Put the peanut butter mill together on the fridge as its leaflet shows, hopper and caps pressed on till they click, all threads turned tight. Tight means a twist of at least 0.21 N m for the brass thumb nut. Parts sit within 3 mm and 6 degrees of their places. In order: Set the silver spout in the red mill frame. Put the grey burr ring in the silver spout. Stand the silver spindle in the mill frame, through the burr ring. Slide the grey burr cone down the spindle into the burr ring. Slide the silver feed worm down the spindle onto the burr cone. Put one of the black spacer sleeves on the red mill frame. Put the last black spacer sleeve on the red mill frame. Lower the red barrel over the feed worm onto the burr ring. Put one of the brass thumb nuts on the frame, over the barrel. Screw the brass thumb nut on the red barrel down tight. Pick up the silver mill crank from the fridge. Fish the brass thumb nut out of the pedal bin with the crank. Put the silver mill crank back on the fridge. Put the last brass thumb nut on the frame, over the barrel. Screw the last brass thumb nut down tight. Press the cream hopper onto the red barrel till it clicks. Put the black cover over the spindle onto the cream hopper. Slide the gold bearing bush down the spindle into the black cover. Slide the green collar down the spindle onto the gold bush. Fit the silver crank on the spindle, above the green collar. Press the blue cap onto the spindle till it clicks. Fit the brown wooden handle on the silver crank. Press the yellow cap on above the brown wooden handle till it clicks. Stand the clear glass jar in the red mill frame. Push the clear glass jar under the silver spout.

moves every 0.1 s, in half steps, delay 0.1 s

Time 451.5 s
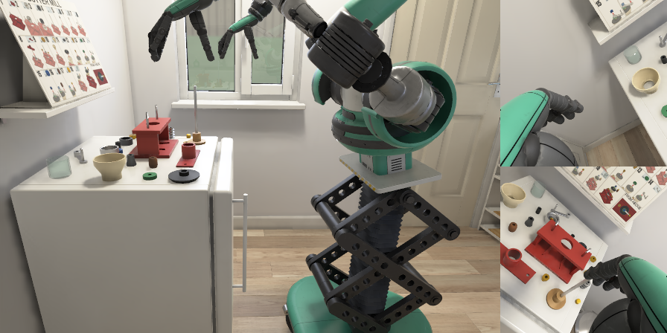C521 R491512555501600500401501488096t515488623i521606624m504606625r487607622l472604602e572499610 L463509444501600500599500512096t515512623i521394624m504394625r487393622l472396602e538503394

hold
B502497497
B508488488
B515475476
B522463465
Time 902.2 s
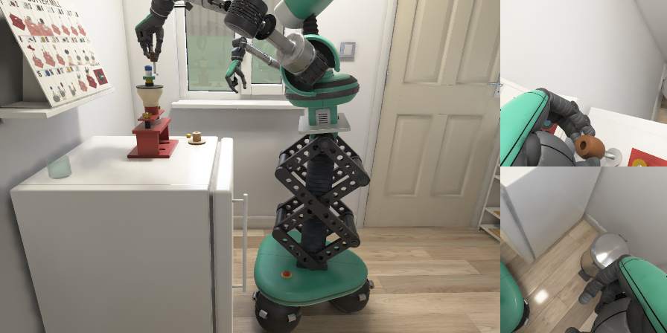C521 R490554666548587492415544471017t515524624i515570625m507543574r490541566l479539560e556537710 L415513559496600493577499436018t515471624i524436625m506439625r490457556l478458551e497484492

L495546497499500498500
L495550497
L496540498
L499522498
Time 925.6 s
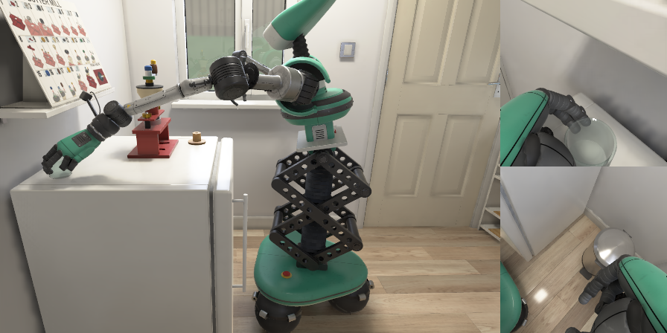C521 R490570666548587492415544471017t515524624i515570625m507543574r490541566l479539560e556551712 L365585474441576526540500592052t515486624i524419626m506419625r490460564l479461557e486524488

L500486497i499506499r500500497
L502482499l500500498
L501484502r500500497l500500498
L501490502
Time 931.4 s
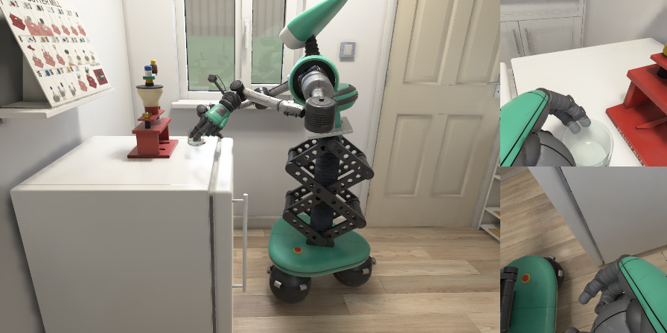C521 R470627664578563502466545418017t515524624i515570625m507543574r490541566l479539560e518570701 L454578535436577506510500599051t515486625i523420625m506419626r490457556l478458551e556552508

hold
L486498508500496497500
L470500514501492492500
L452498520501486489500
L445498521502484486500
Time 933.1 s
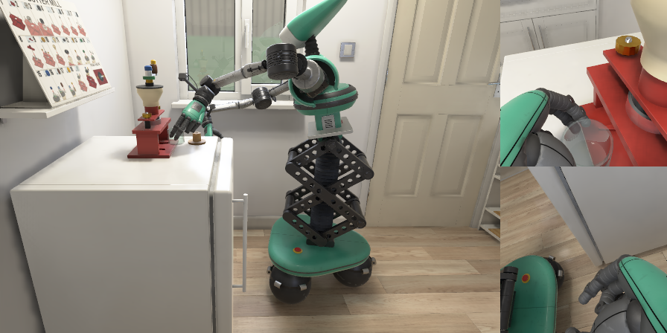C521 R470627664578563502466545418017t515524624i515570625m507543574r490541566l479539560e518570701 L433579541446584498496500600051t515486625i523420625m506419626r490457556l478458551e523513521

L482510499
L493512501
L498508501
hold
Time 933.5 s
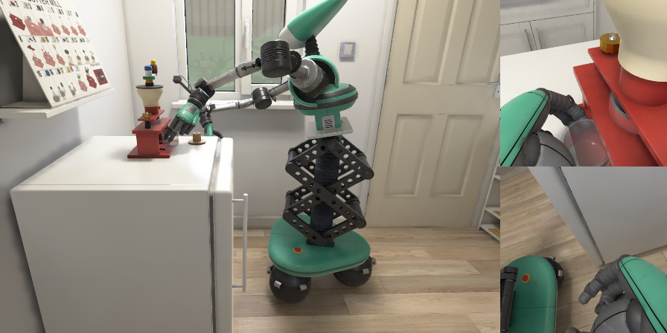C521 R470627664578563502466545418017t515524624i515570625m507543574r490541566l479539560e518570701 L430581541445584496496502600051t515486625i523420625m506419626r490457556l478458551e520513523

hold
L502498499
hold
Lt500494499i500502500m500503499
Lt500501500i500501500m500501500
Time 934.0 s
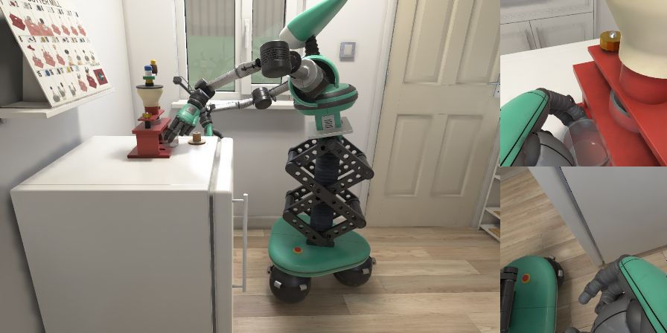C521 R470627664578563502466545418017t515524624i515570625m507543574r490541566l479539560e518570701 L430581541445584496496502600052t515486625i523420625m506419626r490457556l478458551e520513523

Li500499500m500499500
Lt500501500i500498500m500498500
Lt500501500i500497500m500497500
Lt500502500i500497500m500497500
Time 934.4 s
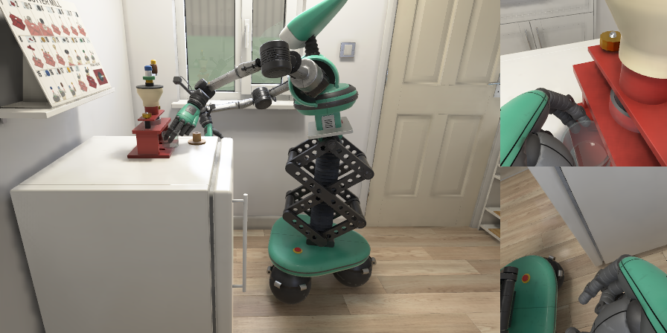C521 R470627664578563502466545418017t515524624i515570625m507543574r490541566l479539560e518570701 L430581541445584496496502600056t515488625i523418625m506417626r490457556l478458551e520513523

Lt500508500i500492500m500492500r500502503l500500502
Lt500513500i500487500m500488500r500503504l500501503
L512502498t500514500i500487500m500487500r500502507l501502506
L529506498499500498500i500491500l501502505
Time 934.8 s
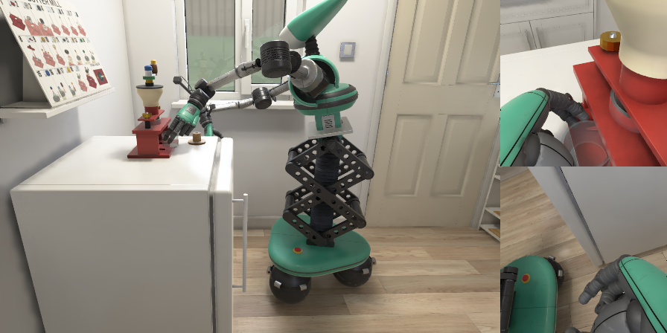C521 R470627664578563502466545418017t515524624i515570625m507543574r490541566l479539560e518570701 L430581541445584496496502600080t514500625i524405625m506406626r490460560l478460554e521513522

L544508498499498496500r500500504l500500503
L552506505499498496500r500500502l500500502
L546508522498498494500r500500502l500500502
L530514545498498494500r500500502
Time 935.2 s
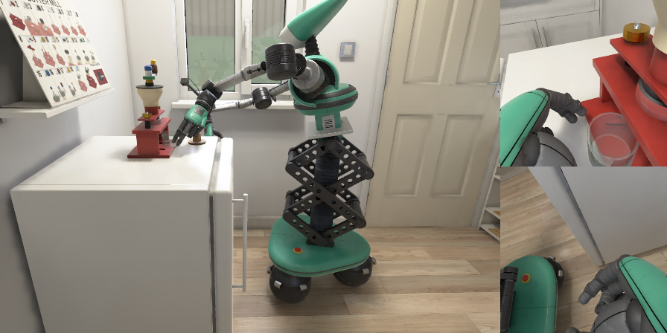C521 R470627664578563502466545418017t515524624i515570625m507543574r490541566l479539560e518570700 L440583542448585495495503600088t514505625i524401625m506402626r490460565l478460558e524515519

L515516557498498494500
L504516560498498494500
L493512546
L481506525
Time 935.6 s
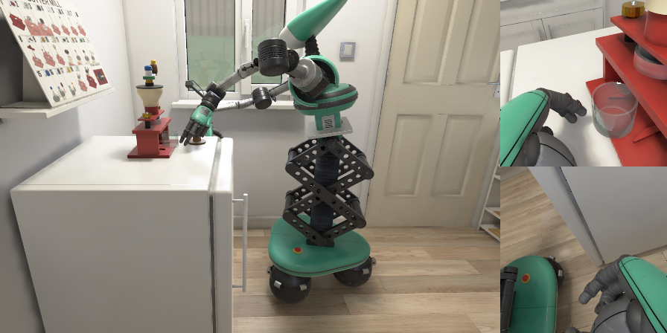C521 R470627664578563502466545418017t515524624i515570625m507543574r490541566l479539560e518570701 L441586553451587493494505600088t514505625i524401625m506402626r490460566l478461559e516511527

L474502506
L469500496
L468500498
L468498498
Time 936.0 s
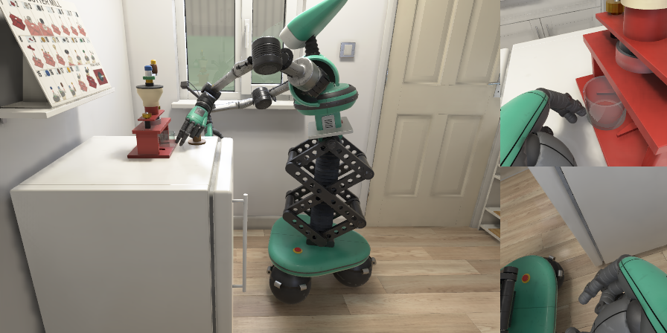C521 R470627664578563502466545418017t515524624i515570625m507543574r490541566l479539560e518570701 L435586553451587493494505600088t514505625i523401625m506402626r490460566l478461559e513510530

L469498499
L469498499
L468498498i501501500
L468500498
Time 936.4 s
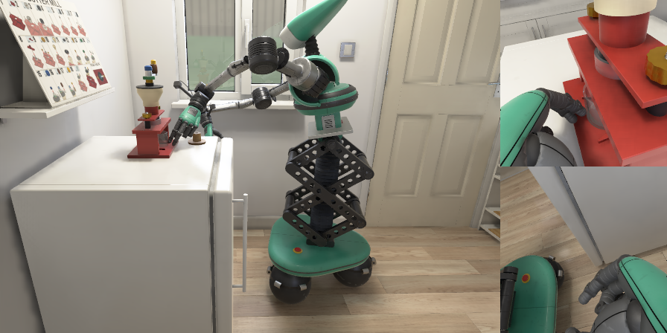C521 R470627664578563502466545418017t515524624i515570625m507543574r490541566l479539560e518570701 L429586553451587493494504600088t514505625i523402625m506402626r490460566l478461559e510510533

L474500500
hold
L497498500
hold
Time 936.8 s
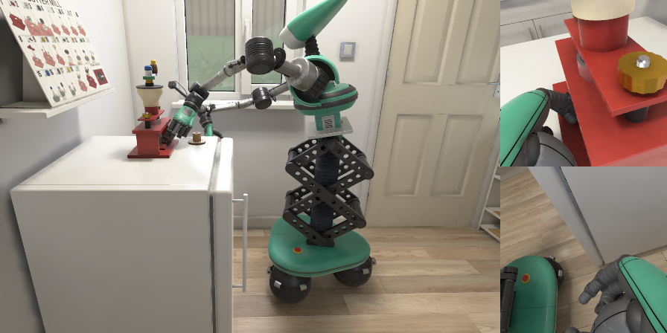C521 R470627664578563502466545418017t515524624i515570625m507543574r490541566l479539560e518570701 L426587553451587493494504600088t514505625i524402625m506402626r490460566l478461559e508511535

hold
hold
L497498500i500499500
hold
hold
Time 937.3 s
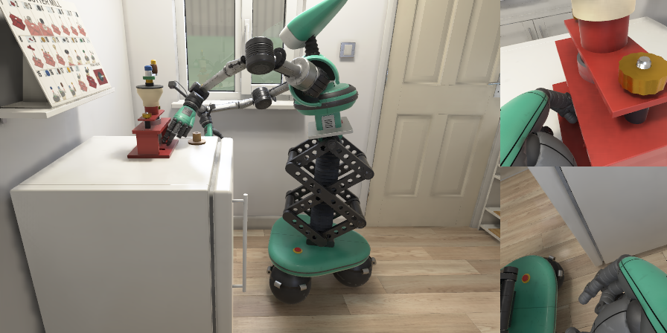C521 R470627664578563502466545418017t515524624i515570625m507543574r490541566l479539560e518570701 L425586553451587493494504600088t514505625i524402625m506402626r490460566l478461559e508511535

L499500498t501500500
hold
hold
L503500500
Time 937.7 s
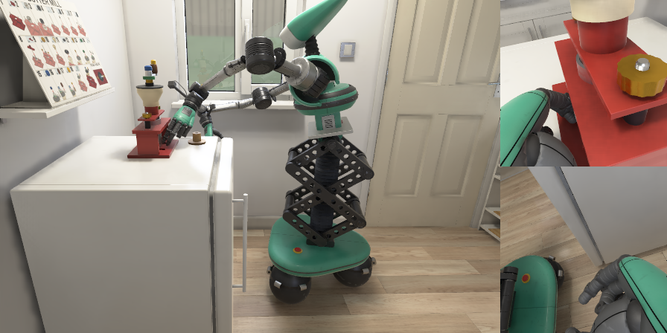C521 R470627664578563502466545418017t515524624i515570625m507543574r490541566l479539560e518570701 L425586553451587493494504600089t514505624i523401625m506402626r490460566l478461559e508511535

L518498501t501499500
L537494501i501501500
L550488501i500501500
L554482501
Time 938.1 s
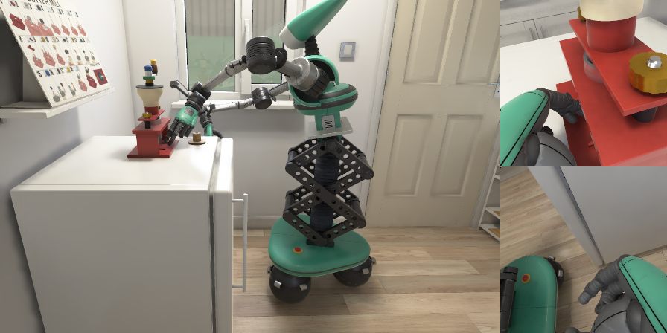C521 R470627664578563502466545418017t515524624i515570625m507543574r490541566l479539560e518570701 L430586553451587493494504600088t515504624i524402625m506402626r490460566l478461559e511510532

L554466498
L556452496e546500458
L560452498
L561462503
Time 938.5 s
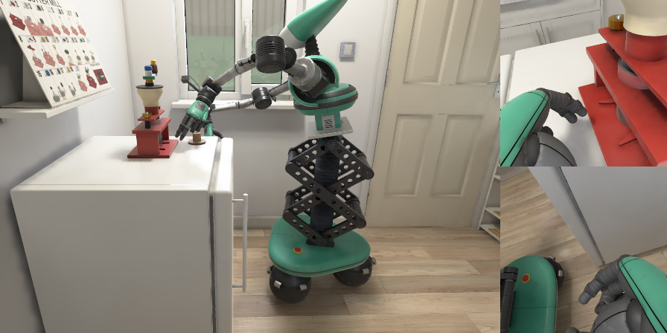C521 R470627664578563502466545418017t515524624i515570625m507543574r490541566l479539560e518570701 L441578552450587493494504600087t515504624i524402625m506402626r490460566l478461559e520510524

L555472505
L543480506
L527490504
hold
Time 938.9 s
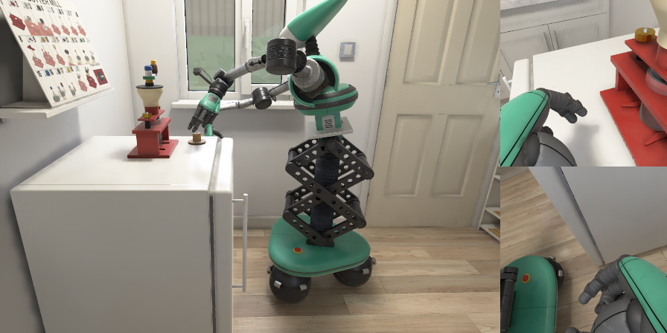C521 R470627664578563502466545418017t515524624i515570625m507543574r490541566l479539560e518570701 L451573553450587493494504600087t515504624i524402625m506402626r490460566l478461559e525511520

hold
hold
L500498500
hold
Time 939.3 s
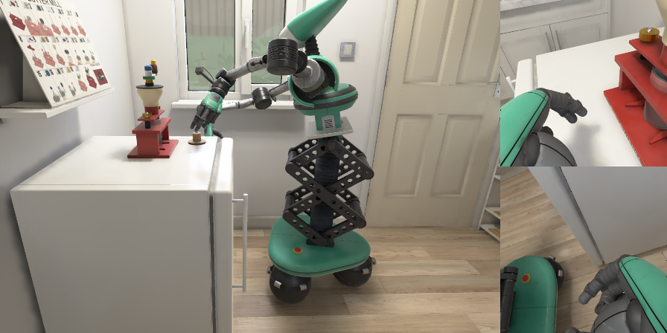C521 R470627664578563502466545418017t515524624i515570625m507543574r490541566l479539560e518570701 L451573553451587493494504600087t515504624i524402625m506402626r490460566l478461559e525511520

hold
hold
hold
hold
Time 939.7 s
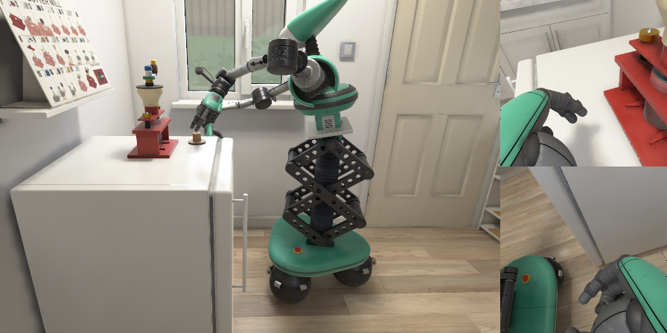C521 R470627664578563502466545418017t515524624i515570625m507543574r490541566l479539560e518570701 L451573553451587493494504600087t515504624i524402625m506402626r490460566l478461559e525511520

hold
hold
hold
hold
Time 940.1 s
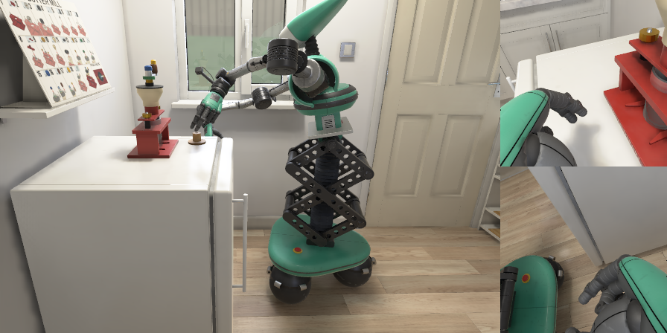C521 R470627664578563502466545418017t515524624i515570625m507543574r490541566l479539560e518570701 L451573553451587493494504600087t515504624i524402625m506402626r490460566l478461559e525511520

done
